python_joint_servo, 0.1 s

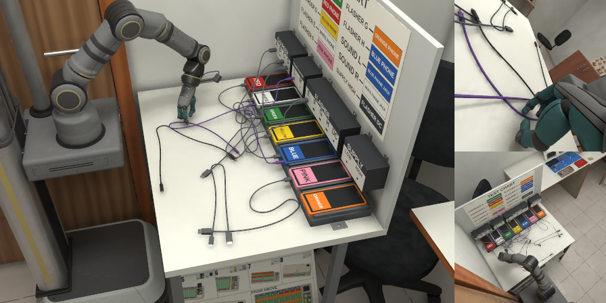R joints 1 38 23 100 150 -82 -12, 397 44 812, 0 0 -100, -67 -75 0, 7, tips 14 24 91, 18 50 105, 5 36 63. Torso joints 487. Base. Camera 253 -1234 1760, 16 74 -65, 97 -22 -1
arm.servo_j([0.013, 0.666, 0.406, 1.751, 2.625, -1.427, -0.201])
arm.gripper.move(0.007)
arm.move_thumb(0.014, 0.024, 0.091)
arm.move_index(0.018, 0.050, 0.105)
arm.move_middle(0.005, 0.036, 0.063)
torso.move(0.487)
base.move(0.000, 0.000, 0.000)

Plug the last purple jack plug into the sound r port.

arm.servo_j([-0.016, 0.675, 0.420, 1.739, 2.640, -1.442, -0.169])
arm.move_thumb(0.014, 0.023, 0.091)
arm.move_middle(0.005, 0.036, 0.062)
